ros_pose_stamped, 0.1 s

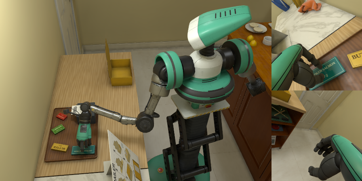R 411 -319 1023, 22 13 -97, 84 48 26, 42, tips 15 19 124, 21 75 126, 4 75 126, -13 75 122, -27 77 110. L -8 698 943, 2 10 -99, 95 -30 -1, 23, tips 15 -24 124, 21 -50 126, 4 -74 125, -13 -51 121, -28 -54 110. Base. Camera -939 700 2126, 71 -24 -66, -32 -95 0
right_pose: {position: {x: 0.4106, y: -0.3189, z: 1.0227}, orientation: {x: 0.497, y: 0.858, z: 0.112, w: 0.066}}
right_gripper: {position: 0.0415}
right_thumb: {thumb_x: 0.0147, thumb_y: 0.0187, thumb_z: 0.1242}
right_index: {index_x: 0.0213, index_y: 0.0752, index_z: 0.1255}
right_middle: {middle_x: 0.0042, middle_y: 0.0752, middle_z: 0.1256}
right_ring: {ring_x: -0.0125, ring_y: 0.0753, ring_z: 0.1218}
right_little: {little_x: -0.0275, little_y: 0.0773, little_z: 0.1095}
left_pose: {position: {x: -0.0078, y: 0.6978, z: 0.9426}, orientation: {x: -0.805, y: -0.592, z: -0.037, w: 0.034}}
left_gripper: {position: 0.0228}
left_thumb: {thumb_x: 0.0153, thumb_y: -0.0244, thumb_z: 0.1244}
left_index: {index_x: 0.0208, index_y: -0.0504, index_z: 0.1256}
left_middle: {middle_x: 0.0041, middle_y: -0.0739, middle_z: 0.1253}
left_ring: {ring_x: -0.0126, ring_y: -0.0515, ring_z: 0.1215}
left_little: {little_x: -0.0277, little_y: -0.0538, little_z: 0.1096}
base: {forward: 0.0000, left: 0.0000, turn_left: 0.000}

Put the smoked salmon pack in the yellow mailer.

right_pose: {position: {x: 0.4107, y: -0.3190, z: 1.0226}, orientation: {x: 0.497, y: 0.858, z: 0.112, w: 0.066}}
right_gripper: {position: 0.0414}
right_thumb: {thumb_x: 0.0146, thumb_y: 0.0180, thumb_z: 0.1242}
right_index: {index_x: 0.0212, index_y: 0.0746, index_z: 0.1256}
right_middle: {middle_x: 0.0042, middle_y: 0.0753, middle_z: 0.1255}
right_ring: {ring_x: -0.0125, ring_y: 0.0754, ring_z: 0.1217}
right_little: {little_x: -0.0275, little_y: 0.0775, little_z: 0.1095}
left_gripper: {position: 0.0146}
left_thumb: {thumb_x: 0.0153, thumb_y: -0.0308, thumb_z: 0.1244}
left_index: {index_x: 0.0207, index_y: -0.0511, index_z: 0.1255}
left_middle: {middle_x: 0.0041, middle_y: -0.0688, middle_z: 0.1253}
left_ring: {ring_x: -0.0126, ring_y: -0.0511, ring_z: 0.1219}
left_little: {little_x: -0.0273, little_y: -0.0535, little_z: 0.1094}
